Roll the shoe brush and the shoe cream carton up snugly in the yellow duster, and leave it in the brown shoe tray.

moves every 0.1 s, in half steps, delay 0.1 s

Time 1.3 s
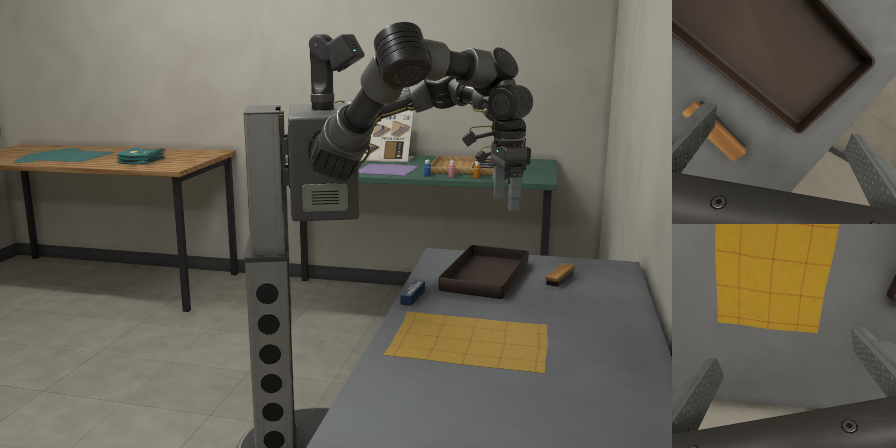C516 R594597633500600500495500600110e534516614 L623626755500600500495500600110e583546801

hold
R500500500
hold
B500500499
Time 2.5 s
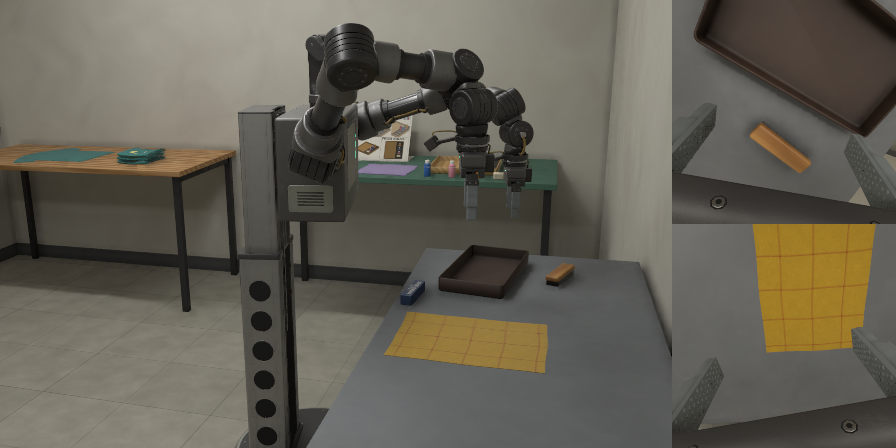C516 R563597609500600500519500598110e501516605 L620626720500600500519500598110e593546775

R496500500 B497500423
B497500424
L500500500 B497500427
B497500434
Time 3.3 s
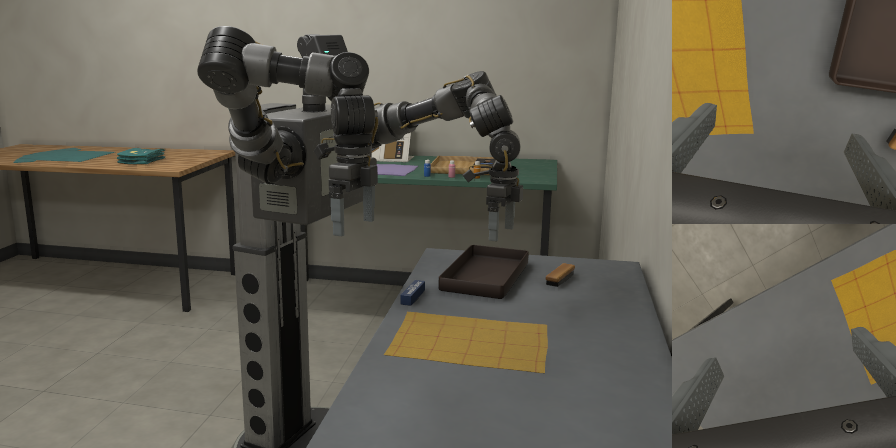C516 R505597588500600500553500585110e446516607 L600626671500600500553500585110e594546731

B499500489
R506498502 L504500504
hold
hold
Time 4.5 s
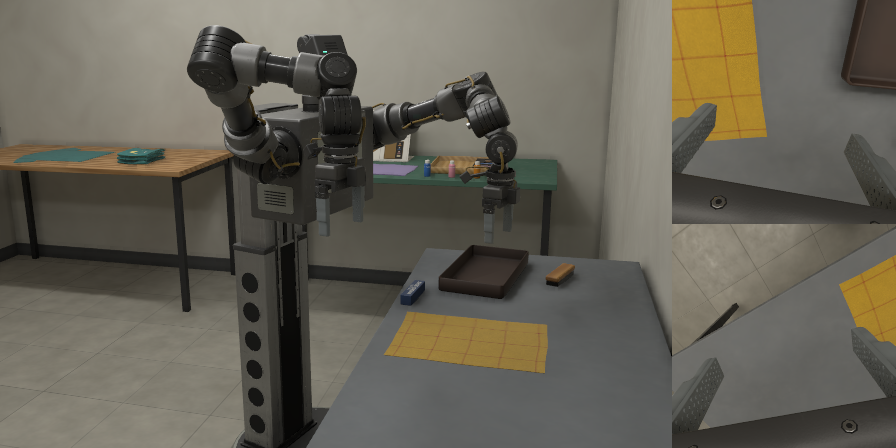C516 R503597588500600500555500584110e444516608 L598626669500600500555500584110e594546729

R484502494502504496500
R476504491502506494500
R470508487504508492500e458516497
R466510487504508490500e450520497
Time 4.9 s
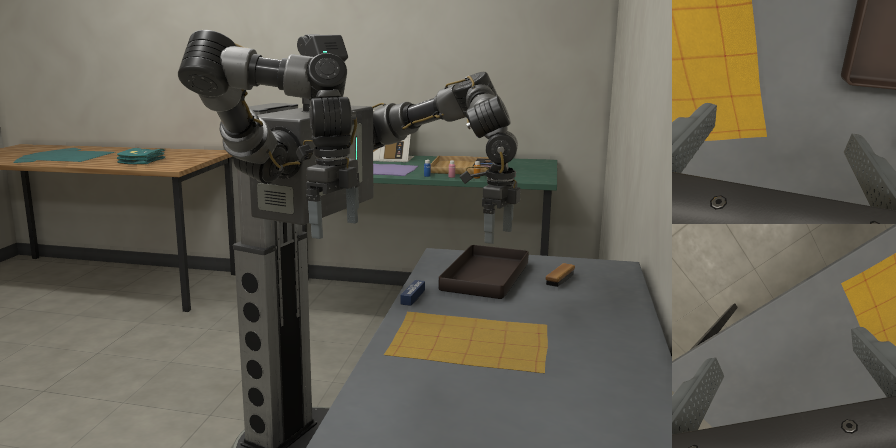C516 R499598586504600502558496581110e437519607 L598626669500600500555500584110e594546729

R462516489506508490500e442528495
R460522491508510488500e436538493
R458528493510510486500e432548492
R462534495510510484500e430556492
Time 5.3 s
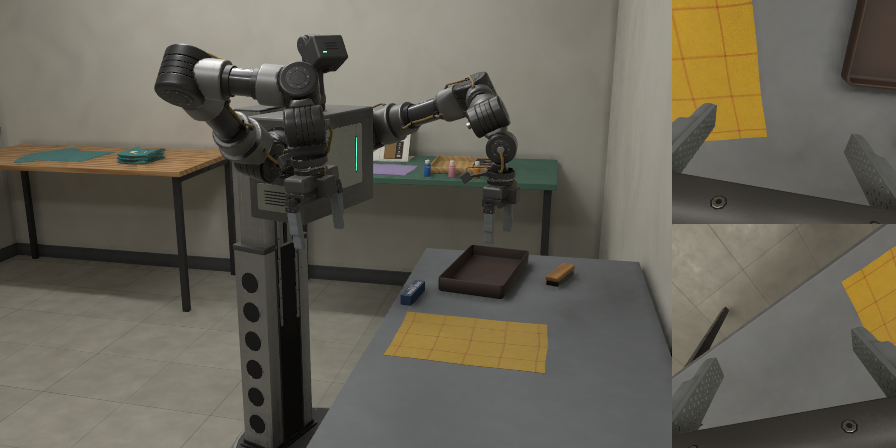C516 R491602584513599507562486577110e424526605 L598626669500600500555500584110e594546729

R468544501512508482500e432566490
R476552509514506482500e436578489
R488558518516502480500e444588487
R503564526518500478500e452602483
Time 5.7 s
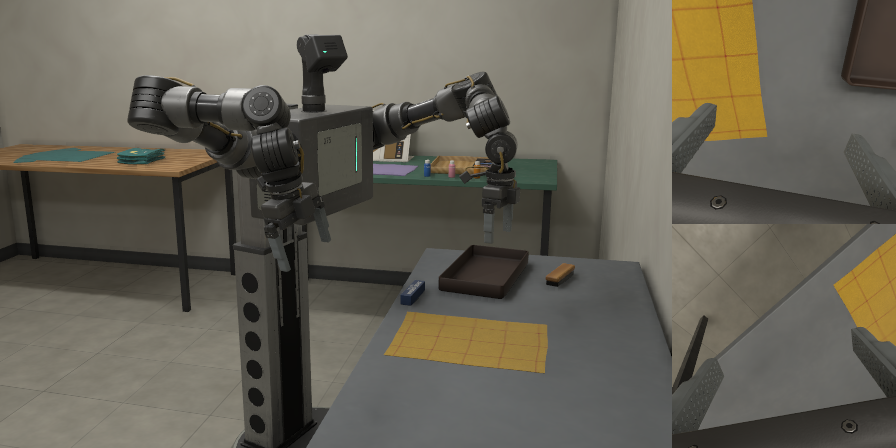C516 R485612585527595516563470572110e411542603 L598626669500600500555500584110e594546729

R519566536521496476500e466608481
R535566547521492476500e484614480
R553566557521486476500e499618476
R570560570521482476500e521616474
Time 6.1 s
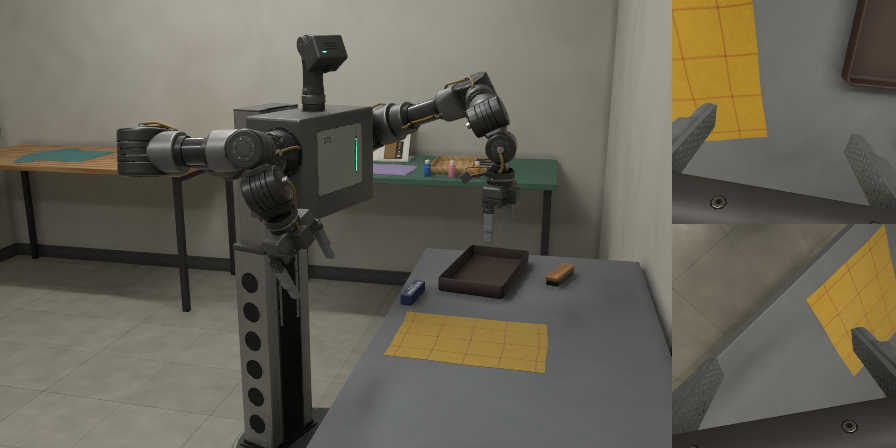C516 R492626594541586531552450569110e407566599 L598626669500600500555500584110e594546729

R586550580519478476500e539614473
R600540592517472474500e561610469
R608522600513466474500e583596470
R612512613511462476500e599582472
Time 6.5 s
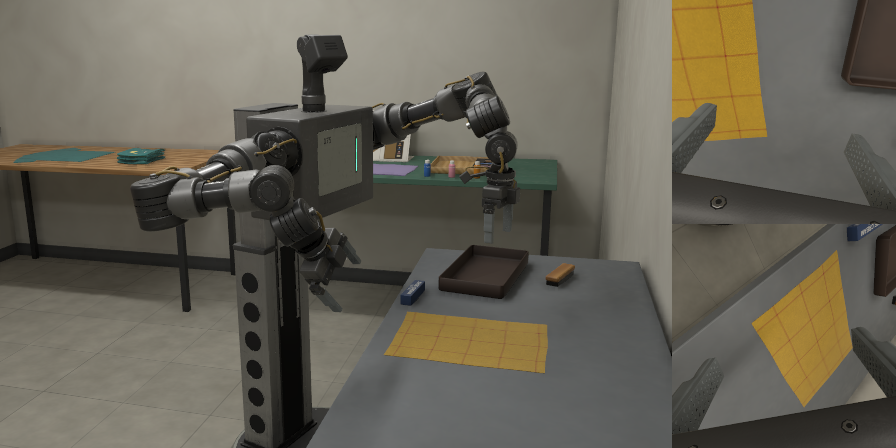C516 R512635612547573550528434570110e419588593 L598626669500600500555500584110e594546729

R611500623506458478500e617568475
R605488626502456478500e631548477
R597480630498452478500e640530483
R583474634494450480500e648508489
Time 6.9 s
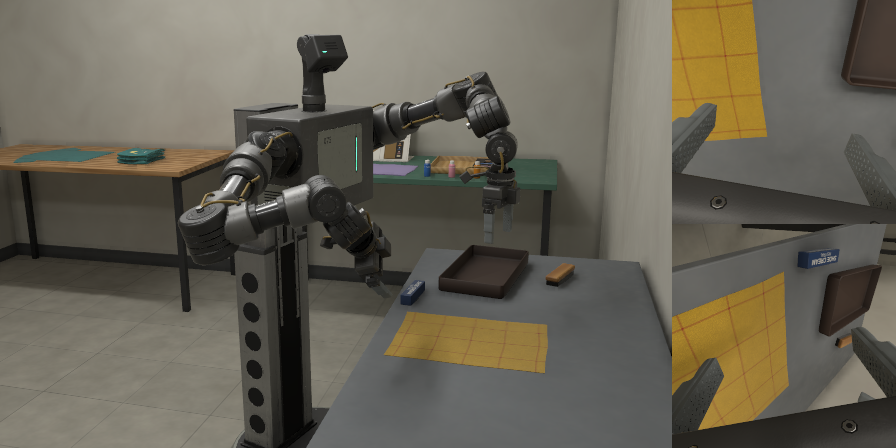C516 R533633638539565565494431572110e445599588 L598626669500600500555500584110e594546729

R569470634488450482500e652490497
R553472627482450484500e650466505
R537476619478450486500e644446513
R526480611476450487500e636432523
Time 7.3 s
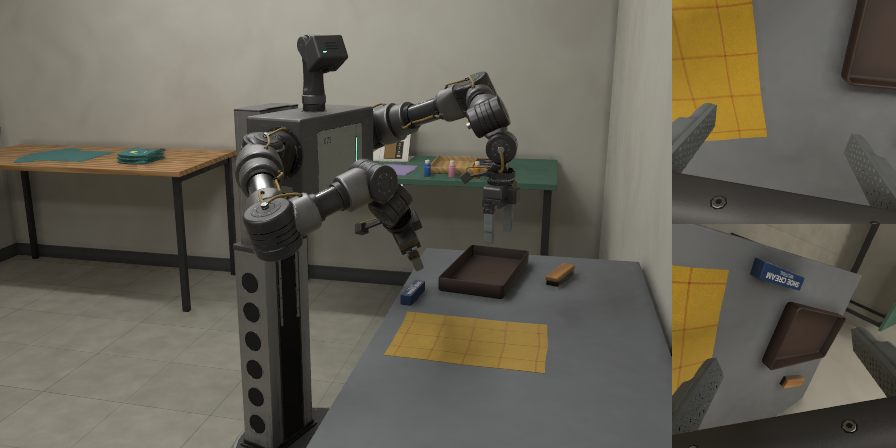C516 R545628665522569569460442571110e477593589 L599626669500600500555500584110e594546729

R514486598472452487500e631422533
R504492582468456489500e619418543
R496498568466458491500e607408550
R491504552466462491500e589404556
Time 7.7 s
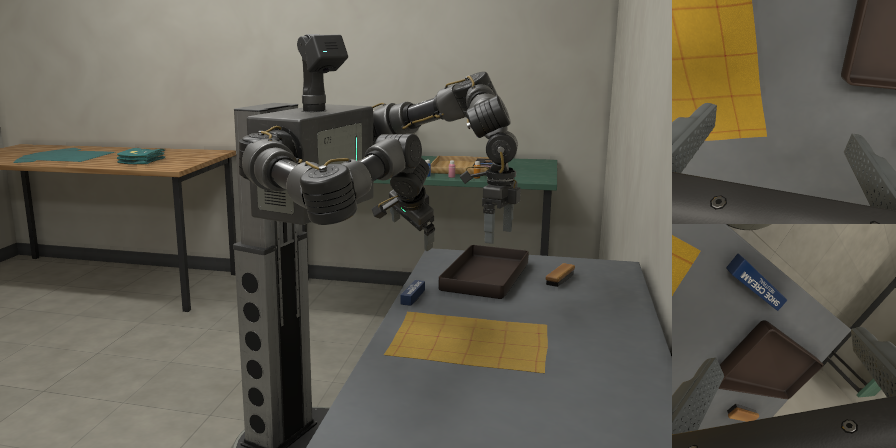C516 R547626683506582557434461564110e502576597 L599626669500600500555500584110e594546729

R491508536464466491500e577404560
R490510522464468493500e567408563
R490510512464472495500e559412567
R492510502466474495500e547418565
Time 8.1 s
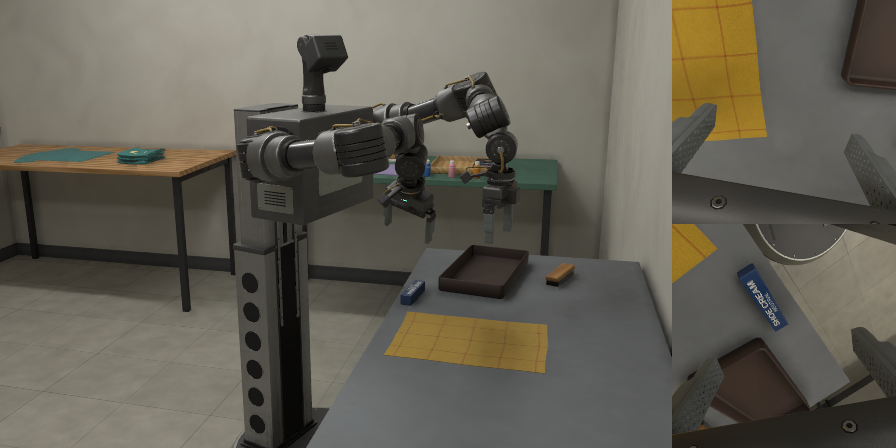C516 R545628689500594535418480554110e517557610 L598626669500600500555500584110e594546729

R492510494468478495500e537428565
R494508488470482497500e529432561
R494506484472486497500e521440552
R496504484476488497500e517450548
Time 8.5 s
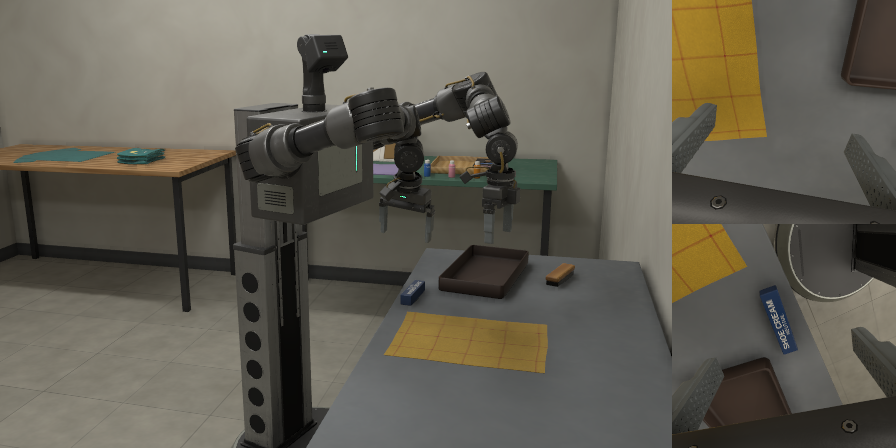C516 R544630686499599513411493545110e523543623 L598626669500600500555500584110e594546729

R496502486480490498500e511460538
R498502486484492498500e507468534
R500502488488494498500e505478524
R500500494492496500500e506488516
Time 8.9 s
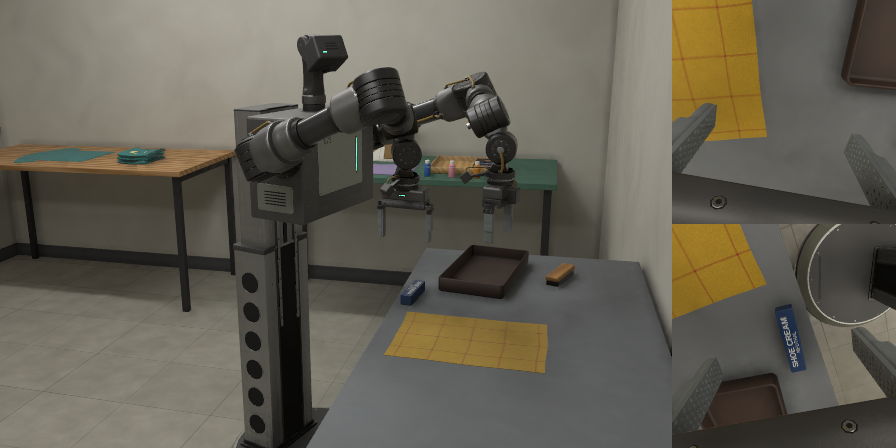C516 R543631684500600501408499540110e525536630 L598626669500600500555500584110e594546729

hold
hold
R508518516500500500492 L520508520500516500497e512488520
R513536532500500500480 L541516543500534500492e525484541
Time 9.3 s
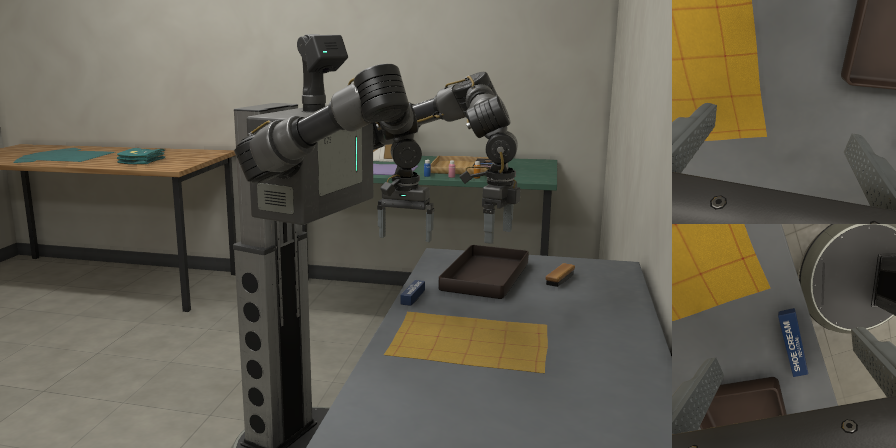C516 R544632684500600500408500539110e526536632 L599627670500600500558500581110e595545731

R519554548500500500500 L563522565500548500500e539488559
R523564555500500500472 L572526576500554500494e545496565
R523576553 L578530582500560500500e544500569
R519582542500500498492 L576532580500562500495e539502567
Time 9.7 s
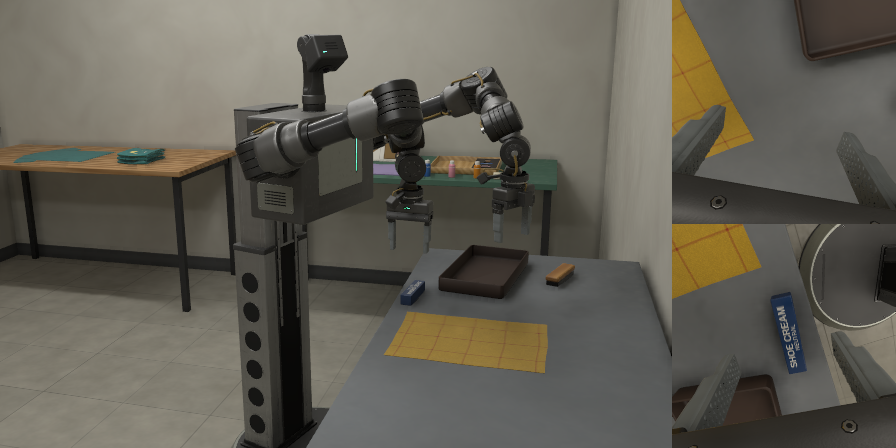C516 R548645695499600500408500539078e537547642 L614632685500600500584500554096e603544743

R513582532 L578530582500562500500e535502567
R508574522502500498495 L578528580500562500495
R504564514 L580528582500562500500e535520563
R502548508 L578530582500562500495e537536563
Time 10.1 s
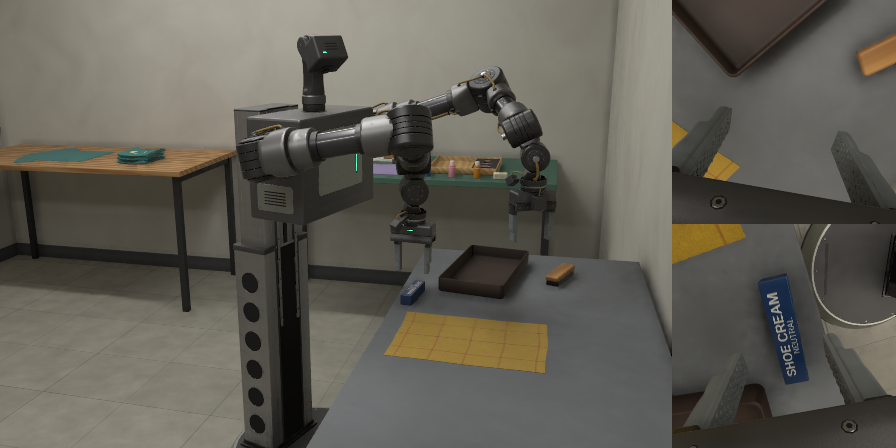C516 R550661700500600500408500539065e543561647 L630639702500600500599500512086e610546757

R502526502 L578532582500562500500e533538561
L574536580500562498495e527538553
R500500500 L570544574500560498500e523542545
L564554569500556498500e521552534
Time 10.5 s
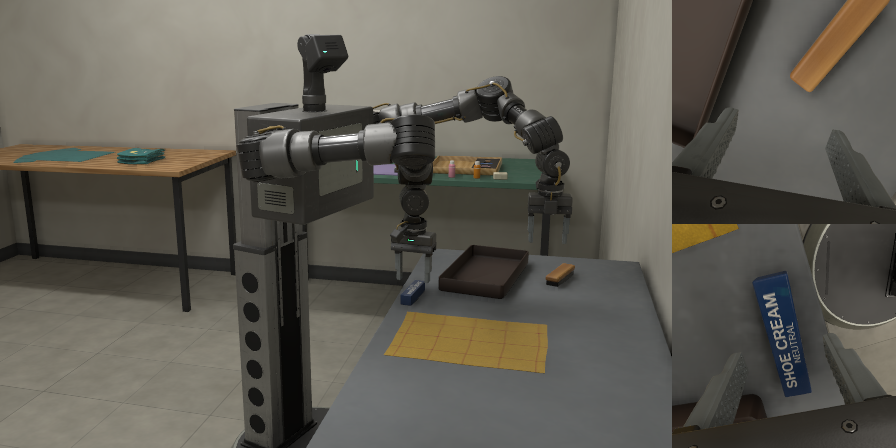C516 R550664700500600500408500539065e543563648 L646646718500600499595500468076e616554769

L557566559502546498500e517560528
L549574549502534498496e514562518
L533566535500524500500
L523552525500518500500
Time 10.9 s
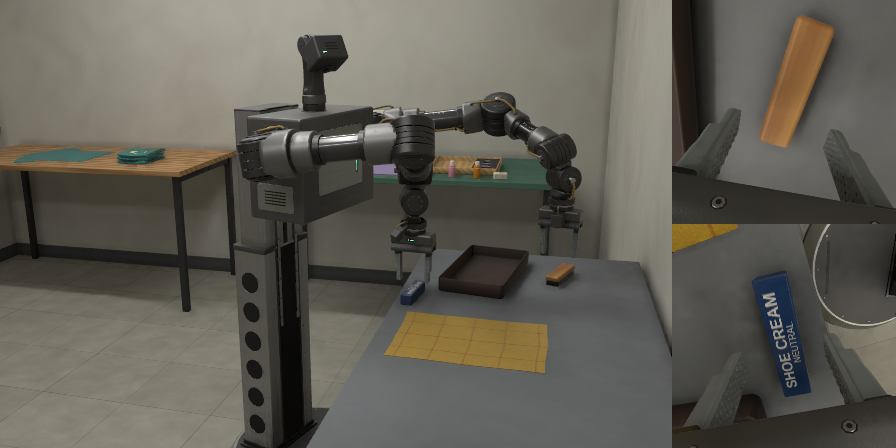C516 R550664700500600500408500539065e543563648 L656661729499600500583501444072e619566772

L512526512500510498500
L502510504
hold
hold
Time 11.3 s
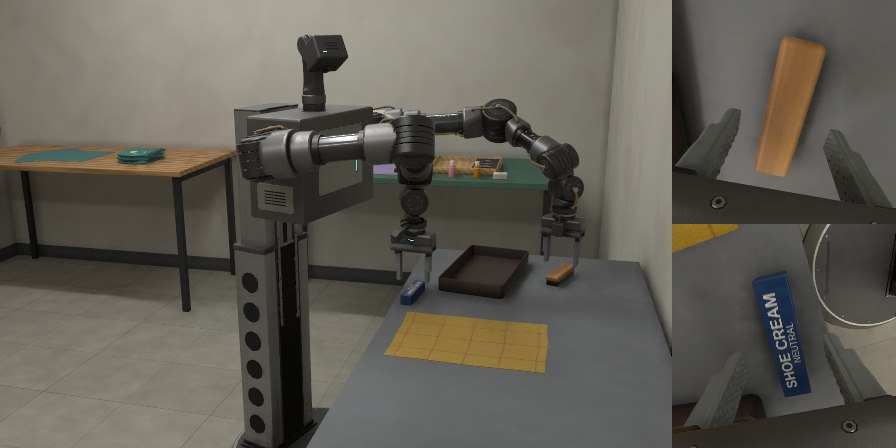C516 R550664700500600500408500539065e543563648 L657664731500600500581500441072e619568773

L500498498
R500512500500500500494 L500510498500500500494
R500534502 L500532500
R502546504 L502546502
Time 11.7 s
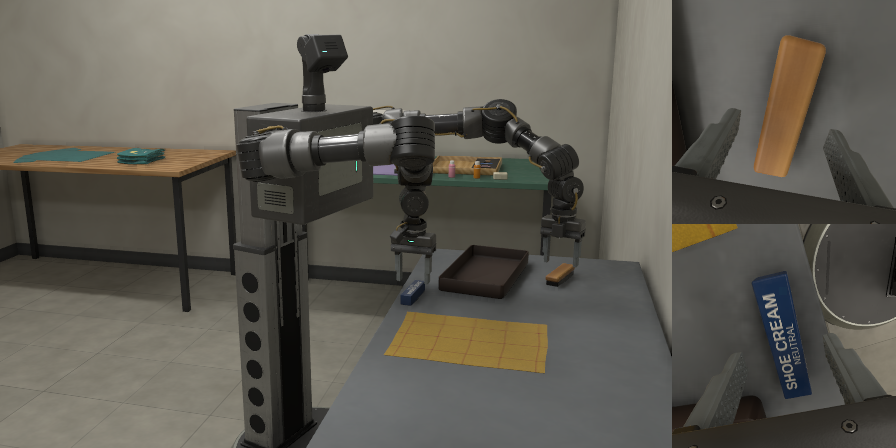C516 R550667700500600500408500539063e544566648 L657667731500600500581500441066e620570772

R502546504500502500494 L502546502500500500496
R502532504500502500495 L502532500
R500516502 L498516500
hold
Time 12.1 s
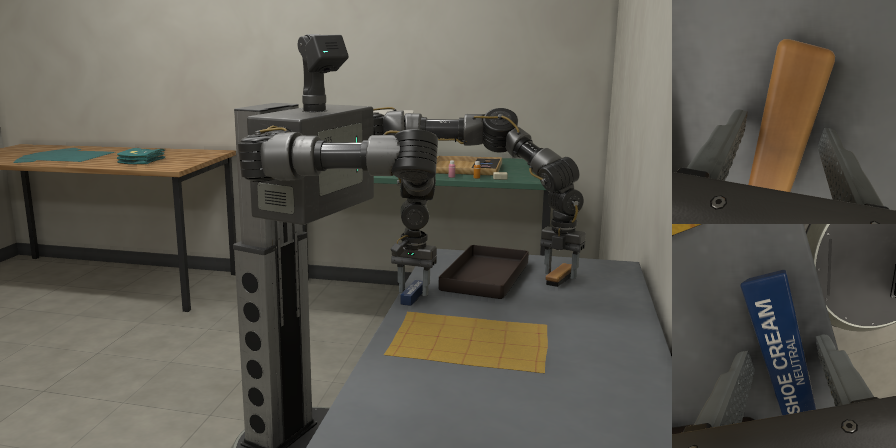C516 R551674701500600500408500540054e545572650 L658674731500600500581500441062e619575771

hold
R500498500500500500494 L500498500500500500494
hold
R500500500500500500494 L500500500500500500494
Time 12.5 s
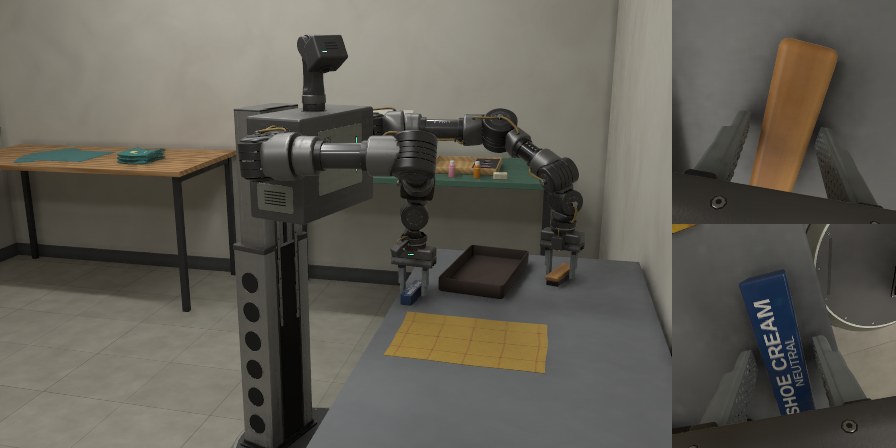C516 R551674701500600500408500540048e545572649 L658674731500600500581500441056e620575771

L500500500
R498500500500500500494 L500500500500500500494
hold
R500500500500500500494 L500500500500500500494
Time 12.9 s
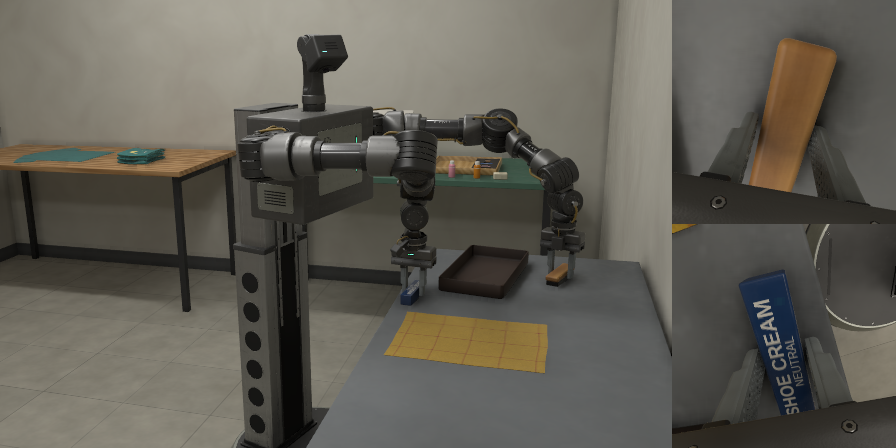C516 R551674701500600500408500540036e545572649 L658674731500600500581500441044e619575771

hold
R500500500500500500494 L500498500500500500494
hold
R500500500500500500494 L500500500500500500494
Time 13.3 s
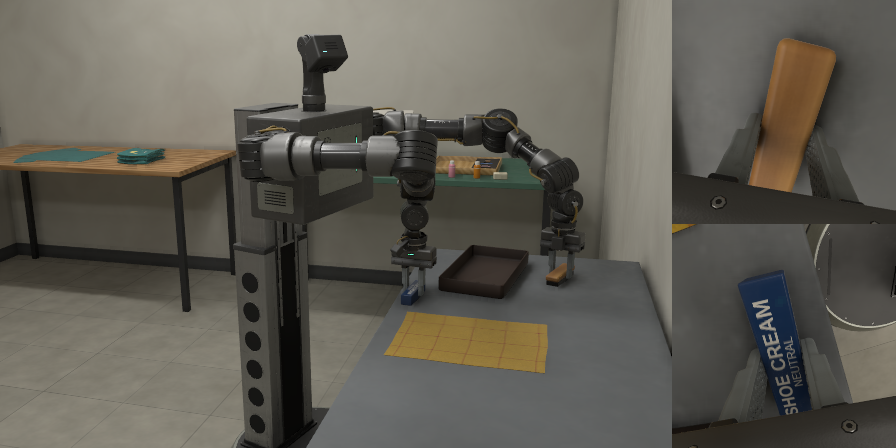C516 R551674701500600500408500540029e545572649 L658674731500600500581500441037e619575771

hold
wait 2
R498484500500498500500 L498466500500496500500
R498468500500494500500e498466502 L494434500500490500500
R500456500500494500500 L472414495500486500500
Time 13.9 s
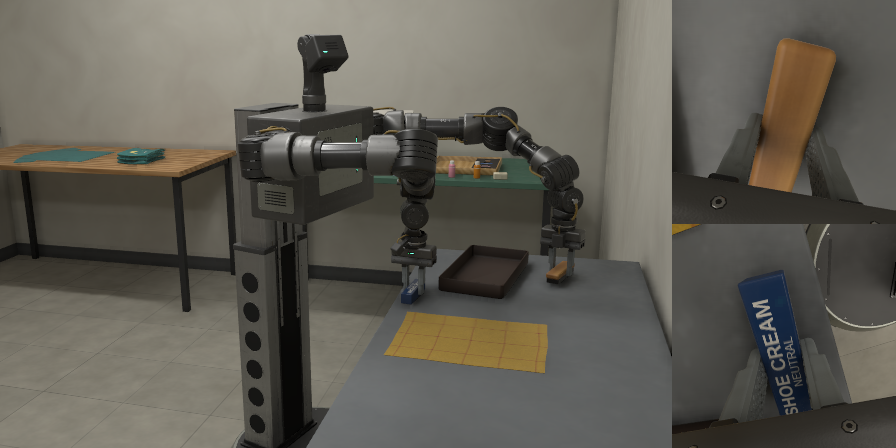C516 R551671701500600500408500538029e545569649 L658668731500600500582500443037e620571773

R498452498500492500500 L442418493500482500500
R498448490500492500500 L412444486500482500500
R496446480500490500500 L390476482500484502500
R497454464500488500500 L376494479500484502500
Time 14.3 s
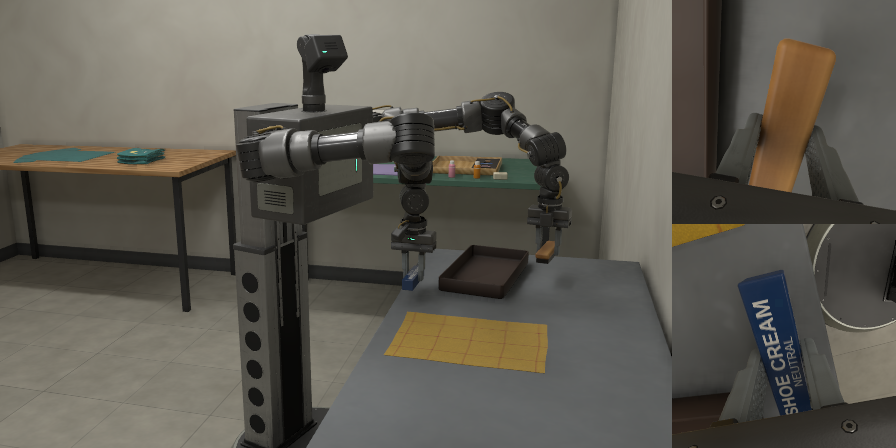C516 R550661699500600500406500533029e542560647 L641656728501600500589499454037e620563781

R493466450500488500500 L374498479500484502500
R491482440500490500500 L374498479500484502500e498500488
R491492438500492500500 L376498479502486502500e497492474
R491498436500492500500 L374498479500486502500e491480456
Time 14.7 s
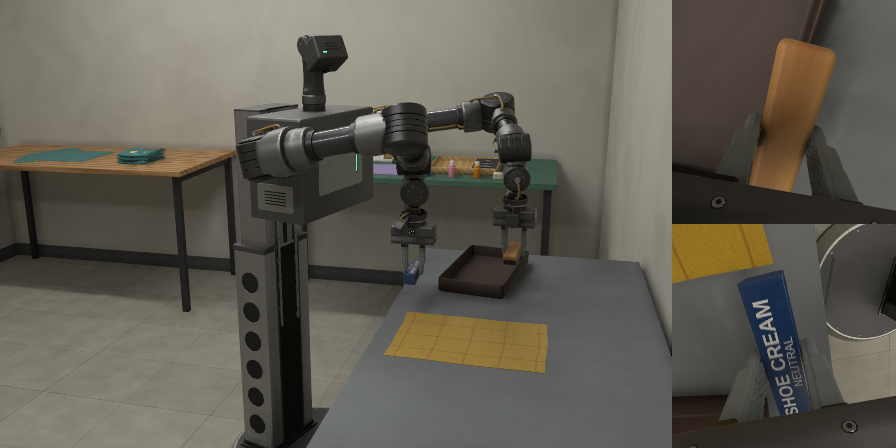C516 R549656688500600501403500526029e537556636 L616655724501600500593499464037e620563780

R491498436500492500500 L374500479500484502500e489482446
R493496438498492500500 L374498479500484502500e487488438
R493498440498492500500 L374498479500486502500e486500430
R493498446500494500500 L378498481500486502500e480498422
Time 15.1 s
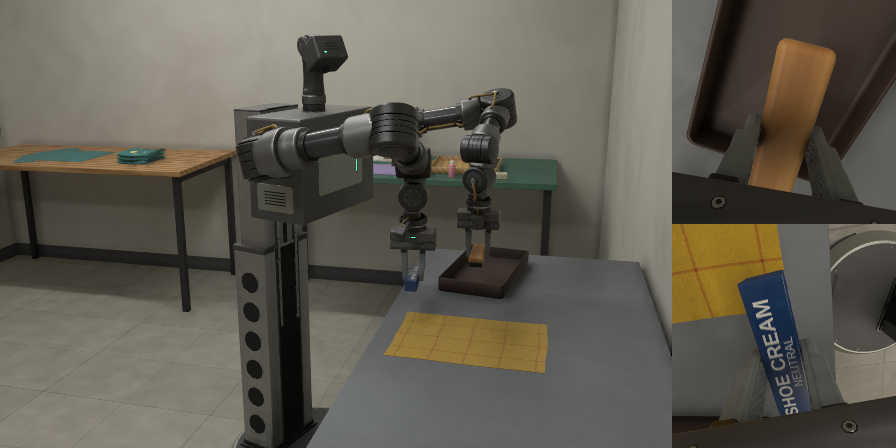C516 R548656675500600500402500520029e530554626 L591655719501600500597499475037e617560767

R493498450500494500500 L380500481500486502500
R495498458498494500500 L396500484500486502500
R497498466 L418498486502490502500
R498498480500498500500 L452498493
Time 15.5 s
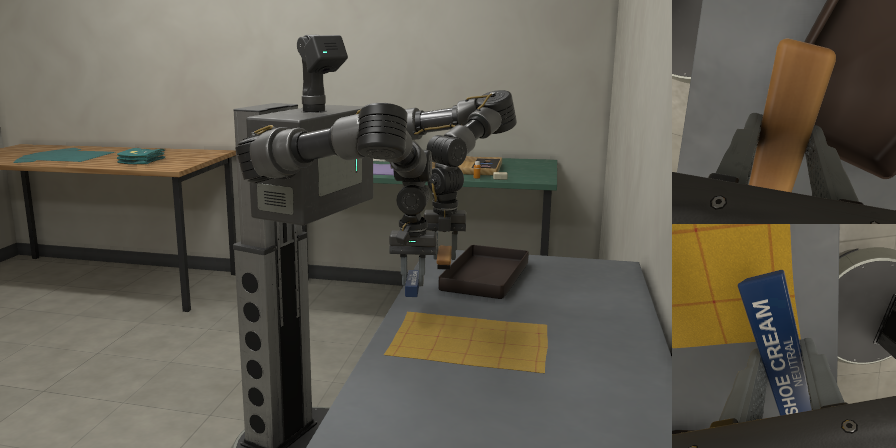C516 R546655666501600500401501516029e524554619 L569655716500600500599500484037e612560751

L482500500500498500500
hold
hold
hold
